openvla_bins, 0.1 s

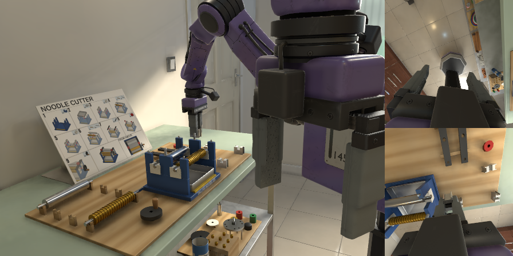R 12 9 1151, 4 96 27, 51 -25 83, 19. L 104 59 294, 4 97 26, -46 -21 86, 94. Base. Camera 456, -4 -96 -26

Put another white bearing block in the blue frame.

122 128 120 128 128 128 0 128 128 128 128 128 128 255 128 128 128
